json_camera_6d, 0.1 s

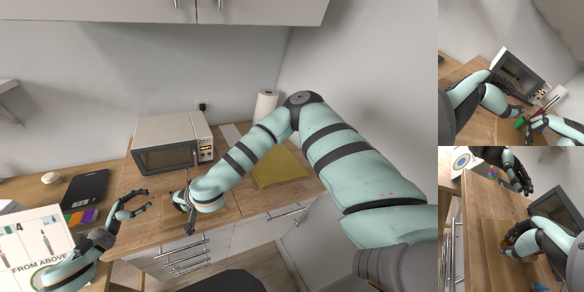R -117 213 491, -1 76 65, -84 -36 40, 13, tips 12 26 105, 19 53 104, 4 51 101. L -226 162 451, 84 -29 46, 54 56 -63, 33, tips 13 -16 104, 18 -62 106, 4 -62 105. Base. Camera 673, 2 -75 -66
{"right": {"position": [-0.117, 0.213, 0.491], "rotation": [-0.538, 0.546, -0.642, -0.843, -0.360, 0.400], "gripper": 0.013, "thumb": [0.012, 0.026, 0.105], "index": [0.019, 0.053, 0.104], "middle": [0.004, 0.051, 0.101]}, "left": {"position": [-0.226, 0.162, 0.451], "rotation": [0.078, -0.773, -0.629, 0.539, 0.564, -0.626], "gripper": 0.033, "thumb": [0.013, -0.016, 0.104], "index": [0.018, -0.062, 0.106], "middle": [0.004, -0.062, 0.105]}, "base": [0.000, 0.000, 0.000]}

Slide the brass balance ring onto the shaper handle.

{"right": {"position": [-0.116, 0.186, 0.467], "rotation": [-0.538, 0.546, -0.642, -0.843, -0.358, 0.402], "gripper": 0.000, "thumb": [0.012, 0.036, 0.103], "index": [0.019, 0.049, 0.102], "middle": [0.004, 0.047, 0.099]}, "left": {"position": [-0.226, 0.162, 0.451], "rotation": [0.078, -0.773, -0.629, 0.539, 0.564, -0.626], "gripper": 0.033, "thumb": [0.013, -0.016, 0.104], "index": [0.018, -0.062, 0.106], "middle": [0.004, -0.062, 0.105]}, "base": [0.000, 0.000, 0.000]}
